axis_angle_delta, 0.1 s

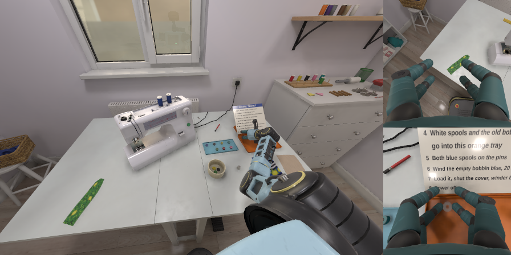R 436 -706 784, 69 -32 -65, -41 -91 0, 26, tips 19 -21 131, 19 21 131, -19 17 132, -19 -16 131. L 474 290 1080, 64 5 -77, 9 -100 0, 51, tips 19 34 131, 19 -33 131, -19 -33 131, -19 33 131. Base. Head -34 40. Camera 122 -49 1373, 63 -43 -65, -57 -82 0

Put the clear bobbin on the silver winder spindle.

right position: 0.1 0.0 3.4; gripper: 2.6; thumb: 0.0 0.0 0.0; index: 0.0 0.0 0.0; middle: 0.0 -0.3 -0.1; ring: 0.0 0.3 -0.1
left position: 0.0 0.0 0.0; rotation: -0.92 0.38 -0.03 0.1; gripper: 5.1; thumb: 0.0 0.0 0.0; index: 0.0 -0.1 0.0; middle: 0.0 0.0 0.0; ring: 0.0 0.0 0.0
